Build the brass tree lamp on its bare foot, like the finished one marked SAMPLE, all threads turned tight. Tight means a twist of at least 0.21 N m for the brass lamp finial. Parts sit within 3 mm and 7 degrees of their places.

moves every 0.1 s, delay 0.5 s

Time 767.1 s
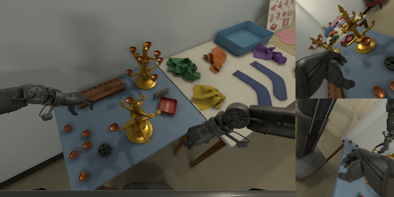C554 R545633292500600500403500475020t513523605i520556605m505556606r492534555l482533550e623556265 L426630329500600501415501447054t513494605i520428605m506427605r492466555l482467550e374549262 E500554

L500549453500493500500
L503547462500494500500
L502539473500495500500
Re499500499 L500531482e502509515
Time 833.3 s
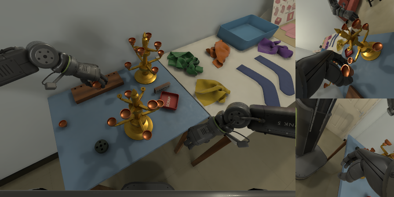C554 R545633292500600500403500475020t513523605i520556605m505556606r492534555l482533550e623555264 L453599341499597526400499499032t512484604i520440605m505439605r492465548l482465543e381550277 E500554

hold
L500505498
L500501499500500499500
L500500499
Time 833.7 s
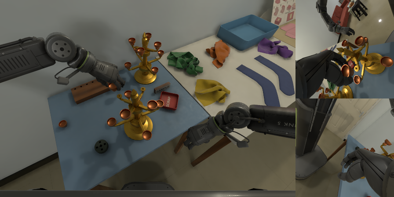C554 R545633291500600500403500475020t513523605i520556605m505556606r492534555l482533550e622555264 L470594334505597525402499522032t512484604i520440605m505439605r492465548l482465543e387548286 E500554

hold
hold
hold
hold
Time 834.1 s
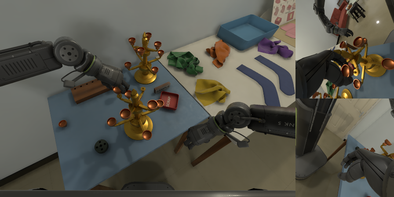C554 R545632291500600500403500475020t513523605i520556605m505556606r492534555l482533550e623555264 L472597333506597525403499524032t512484604i520440605m505439605r492465548l482465543e388550287 E500554

hold
hold
hold
L499500499
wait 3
L499501498
L499504497
L499506497
L500506498
L500506499
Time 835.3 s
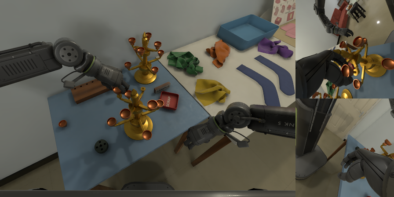C554 R545632291500600500403500475020t513523605i520556605m505556606r492534555l482533550e623555264 L472597333506597525403500524032t512484604i520440605m505439605r492465548l482465543e388550287 E500554

L500505499
L500505499
L500504498
L500504498
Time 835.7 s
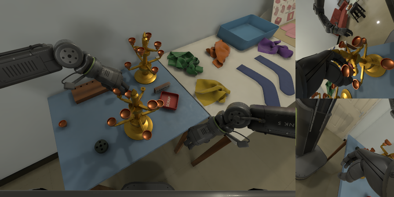C554 R545632291500600500403500475020t513523605i520556605m505556606r492534555l482533550e623555264 L472599333506597525403500524032t512484604i520440605m505439605r492465548l482465543e388550287 E500554

L500503497
L500502497
L500502497
hold
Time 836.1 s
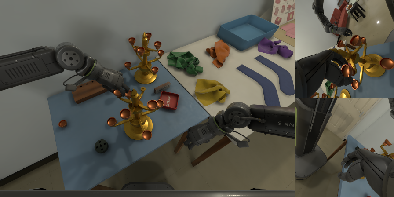C554 R545632291500600500403500475020t513523605i520556605m505556606r492534555l482533550e623555264 L472600333506597525403500524032t512484604i520440605m505439605r492465548l482465543e388551287 E500554

hold
hold
hold
hold
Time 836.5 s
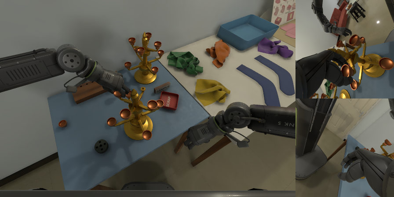C554 R545632291500600500403500475020t513523605i520556605m505556606r492534555l482533550e623555264 L472602333506597525403500524032t512484604i520440605m505439605r492465548l482465543e388552287 E500554

hold
Lt502487497i499505499m500505499r500499499l500499500
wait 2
Lt501494500i500503500m500503500
Lt500500501i501500500m500501500r500501500l500501500
Lt500501500i500499500m500499500
Lt500501500i500498500m500498500
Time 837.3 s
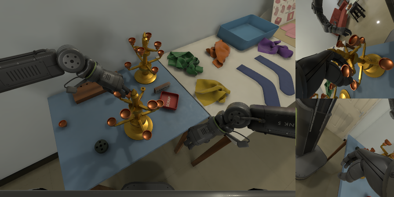C554 R545632291500600500403500475020t513523605i520556605m505556606r492534555l482533550e623555264 L472602332506597525403500524032t512484604i520440605m505439605r492464547l482465543e388552287 E500554

Lt500501500i500497500m500497500
Lt500502500i500497500m500497500
Lt500507500i500490500m500492500r500501503l500500502
Lm500492500l501501503
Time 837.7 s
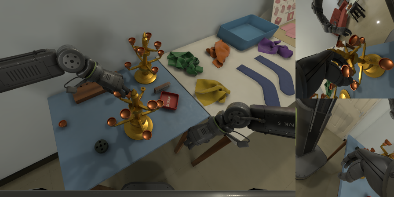C554 R545632291500600500403500475020t513523605i520556605m505556606r492534555l482533550e623555264 L472602332506597525403500524034t512486605i521440605m505439605r492464547l481465543e388552287 E500554

Li500493500r500501506l501502503
Lt501502500l501501504
Lm500499500l500500503
Lr500500502
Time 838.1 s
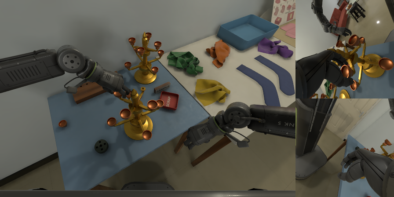C554 R545632291500600500403500475020t513523605i520556605m505556606r492534555l482533550e623555264 L472602332506597525403500524040t512488605i520436605m505435605r492465547l481466543e388552287 E500554

Ll500500502
Lr500500502
hold
hold
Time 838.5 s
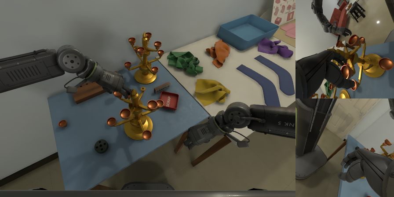C554 R545632291500600500403500475020t513523605i520556605m505556606r492534555l482533550e623555264 L472602332506597525403500524053t512494605i520428605m505428605r492466553l482467547e388552287 E500554

L499496498
L499489498
L499482497
L498477496
L490476496500499501500
L475477495499497501500
L459486495498494501500e480493472
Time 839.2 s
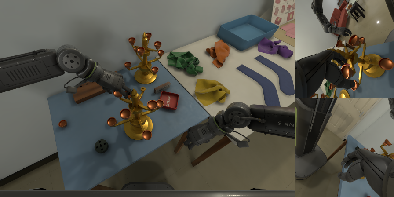C554 R545632291500600500403500475020t513523605i520556605m505556606r492534555l482533550e623555264 L472602332506597525403500524054t513494605i520428605m505428605r492466556l482467550e388552286 E500554

L444501496497491500500e476495463
L437516497496488500500
L434528499495485500500
L435535500494483501500
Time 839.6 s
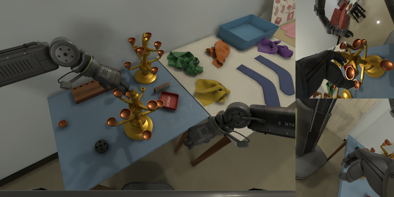C554 R545632291500600500403500475020t513523605i520556605m505556606r492534555l482533550e623555264 L470595331506597525403499524054t513494605i520428605m505428605r492466556l482467550e386550285 E500554

L437539501493481501500
L438542501493480501500
L439543501493480500500
L439544499494480500500
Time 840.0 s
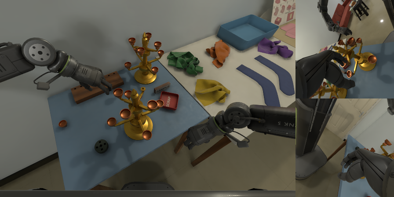C554 R545632292500600500403500475020t513523605i520556605m505556606r492534555l482533550e623555264 L453595331503597523401500514054t513494605i520428605m505428605r492466556l482467550e380548275 E500554

L440545497494479500500
L441546495494480499500
L441547494494480499500
L443548493495482499500
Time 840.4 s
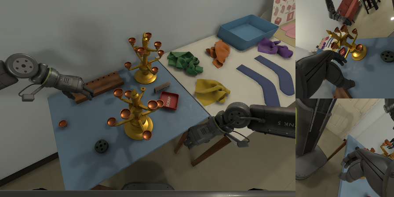C554 R545632292500600500403500475020t513523605i520556605m505556606r492534555l482533550e623555264 L433608332499599515400500493054t513494605i520428605m505428605r492466556l482467550e375551264 E500554

L445550492495483499500
L453550492496485499500
L463548493497488499500e505514511
L475542495498492500500
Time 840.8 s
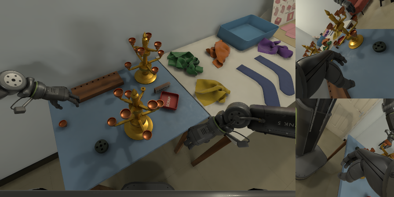C554 R545632292500600500403500475020t513523605i520556605m505556606r492534555l482533550e623555265 L414623331498600507404500471054t513494605i520428605m505428605r492466556l482467550e373553258 E500554

L486534497499495500500
L495524498
hold
L500505499
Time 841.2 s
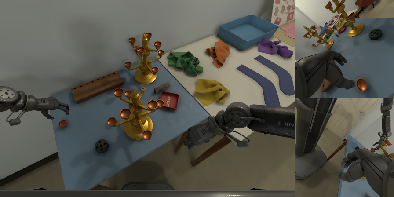C554 R545632292500600500403500475020t513523605i520556605m505556606r492534555l482533550e623555265 L397639329500600501411500454054t513494605i520428605m505428605r492466556l482467550e373556257 E500554

L500501499
hold
hold
hold
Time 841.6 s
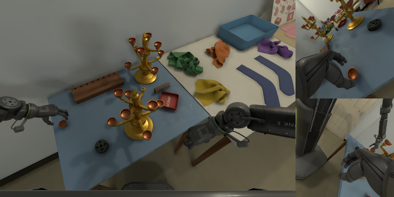C554 R545633292500600500403500475020t513523605i520556605m505556606r492534555l482533550e623555264 L392650328500600500414500449054t513494605i520428605m505428605r492466556l482467550e375561261 E500554

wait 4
L501505499
L501510499
L501514500
L501515500
L500515499
L501515499
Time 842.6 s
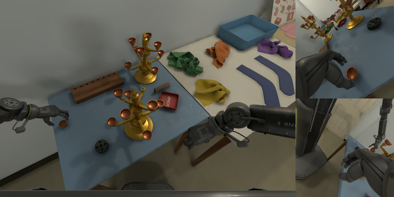C554 R545633292500600500403500475020t513523605i520556605m505556606r492534555l482533550e623555265 L392651329500600500414500449054t513494605i520428605m505428605r492466556l482467550e375562261 E500554

hold
L501506499
hold
hold
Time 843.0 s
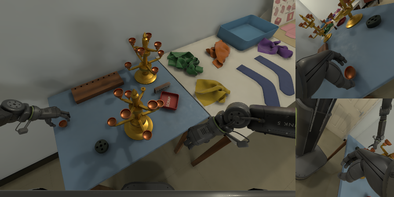C554 R545633292500600500403500475020t513523605i520556605m505556606r492534555l482533550e623555265 L392655329500600500414500449054t513494605i520428605m505428605r492466556l482467550e376564263 E500554

hold
hold
hold
hold
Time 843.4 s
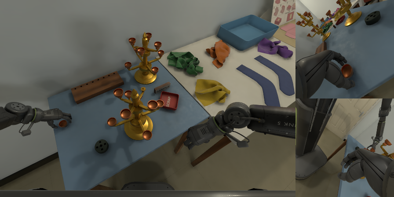C554 R545633292500600500403500475020t513523605i520556605m505556606r492534555l482533550e623555265 L392659329500600500414500449054t513494605i520428605m505428605r492466556l482467550e377567264 E500554

hold
L501498499
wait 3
Lt500498500i499502500m500503500
Lt500496500i499505500m500505500
Lt500496500m500505500
Lt500496500i500505500m500505500
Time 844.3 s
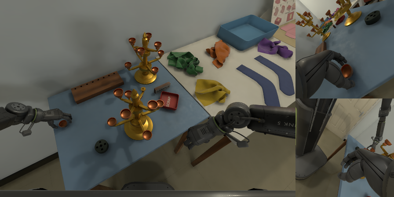C554 R545633292500600500403500475020t513523605i520556605m505556606r492534555l482533550e623555265 L392659329500600500414500449054t513494605i520428605m505428605r492466556l482467550e377567264 E500554

Lt500496500i500505500m500505500
Lt500496500i500505500m500505500
Lt500496500i500505500m500505500
Lt500496500i500506500m500505500
Lt500496500i500505500m500505500
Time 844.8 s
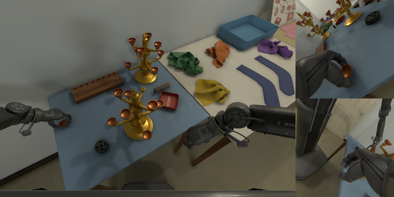C554 R545633292500600500403500475020t513523605i520556605m505556606r492534555l482533550e623555265 L392659329500600500414500449045t513491605i520432605m505433605r492466556l482467550e377567264 E500554

Lt500499500i500501500m500501500
Lt500494499i500502499m500502499r500500499
Lt500489498i500504499m500504498r500500497l500500498
Lt500486498i499506499m500506498l501500498
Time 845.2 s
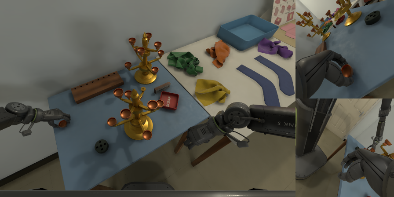C554 R545633292500600500403500475020t513523605i520556605m505556606r492534555l482533550e623555265 L392659329500600500414500449035t513487605i520438606m505438605r492466556l482467550e377567264 E500554

L500494500r500500497l501500498
L501488499t501487498i499507499m500507498l501500498
L501483499r500500498l500500498
L502479500r500500498l500500498
L508474501
L518469504r500500498l500500498
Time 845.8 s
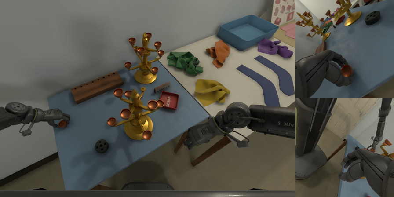C554 R545633292500600500403500475020t513523605i520556605m505556606r492534555l482533550e623555265 L392659329500600500414500449032t513485605i520440605m505440605r492466553l482467548e377567264 E500554

L533466507
L546465510500502500500e498485503
L556467512500504500500r499499498l500499499e501488510
L562470514500506500500e504491517
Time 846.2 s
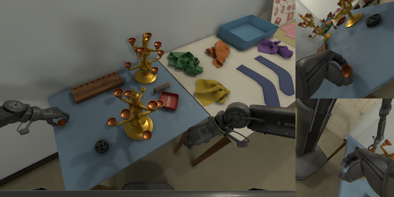C554 R545633292500600500403500475020t513523605i520556605m505556606r492534555l482533550e623555265 L392655329500600500414500449032t513485605i520441606m506440605r492466551l482467546e376564262 E500554

L565472515500508500500
L565472515500510500500
L564471515500511499500
L563470515500512499500
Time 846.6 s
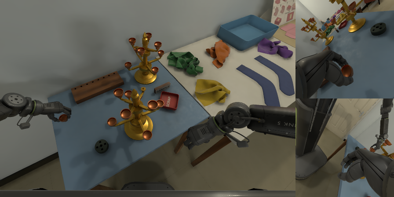C554 R545633292500600500403500475020t513523605i520556605m505556606r492534555l482533550e623555265 L401645331500600500414499449032t513485605i520441606m506440605r492466549l482467544e375559261 E500554

L563469515500511500500
L563468515500510500500e521493538
L563467516501508500500e523491538
L562466515501506500500e525487538
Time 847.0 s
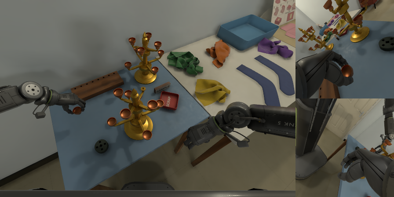C554 R545632292500600500403500475020t513523605i520556605m505556606r492534555l482533550e623555264 L421635335499600500410499456032t513485605i520441606m506440605r491465548l482466543e376556267 E500554

L561465513
L561463511
L560461509
L559460506500500499500e530482531
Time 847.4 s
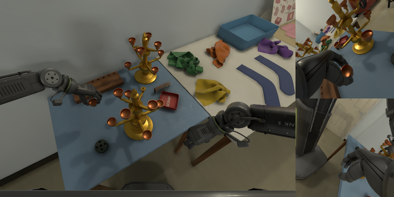C554 R545632292500600500403500475020t513523605i520556605m505556606r492534555l482533550e623555264 L441626340499600499405499468032t513485605i520441606m506440605r491465548l482466543e381555277 E500554

L557457501e529479527
L555456497e529475524
L553456492
L550460489
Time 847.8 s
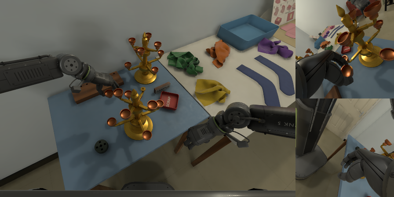C554 R545633291500600500403500475020t513523605i520556605m505556606r492534555l482533550e623555264 L461615345499600500404499473032t513485605i520441606m506440605r491465548l482466543e389551289 E500554

L541475488
L531494490
L518509493
L508515496
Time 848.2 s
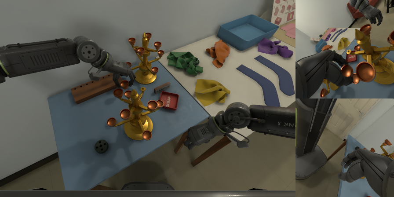C554 R545633291500600500403500475020t513523605i520556605m505556606r492534555l482533550e623555264 L479602346499600500404499473032t513485605i520441606m506440605r491465548l482466543e399545297 E500554

L502512498
Lt502487497i499507498r500499499l500499499
hold
hold
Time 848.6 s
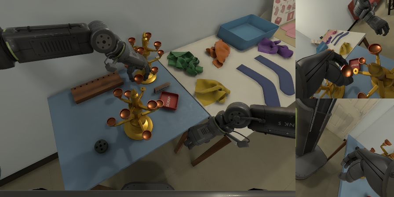C554 R545632291500600500403500475020t513523605i520556605m505556606r492534555l482533550e622555264 L493593343499600500404499473032t513485605i520441606m506440605r491465548l482466543e406539303 E500554

hold
hold
hold
hold
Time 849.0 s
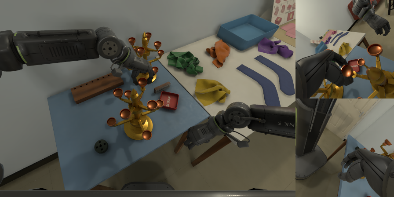C554 R545632291500600500403500475020t513523605i520556605m505556606r492534555l482533550e623555264 L496597342500600500404500473032t513485605i520441606m506440605r491465547l482466543e408540304 E500554

hold
hold
hold
L499500498
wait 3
L499501499
L500502499t500487498r500499500
L500504499
L500505499
L500505499
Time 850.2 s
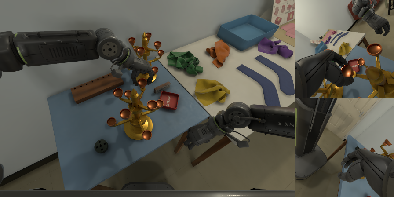C554 R545632291500600500403500475020t513523605i520556605m505556606r492534555l482533550e623555264 L496597342500600500404500473032t514485604i520441605m506440605r491465547l482465543e408541304 E500554

L500505499
L500505498
L499505498
L498504498
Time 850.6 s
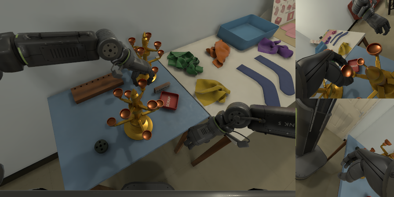C554 R545632291500600500403500475020t513523605i520556605m505556606r492534555l482533550e623555264 L496598342500600500404500473032t514485604i520441605m506440605r492464547l482465543e408541304 E500554

L497502499
L497502499
L497502499
hold
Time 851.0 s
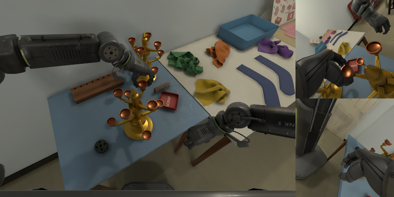C554 R545632291500600500403500475020t513523605i520556605m505556606r492534555l482533550e623555264 L496600342500600500404500473032t513485604i520441605m506440605r492464547l482465543e409542304 E500554

hold
hold
hold
hold
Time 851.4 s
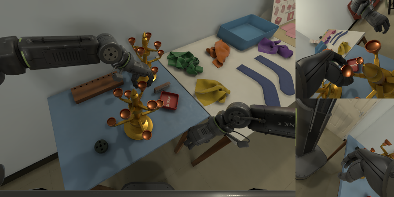C554 R545632291500600500403500475020t513523605i520556605m505556606r492534555l482533550e623555264 L495601342500600500404500473032t513485604i520441605m506440605r492464547l482465543e408543304 E500554

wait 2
Lt500493499i500503499m500503499
Lt500501500i500501500m500501500
Li500499500m500499500
Lt500502500i500498500m500498500
Lt500502500i500498500m500498500
Lt500503500i500497500m500497500
L499499499t500506500i500491500m500492500r500501503l500501503
Lt500504500
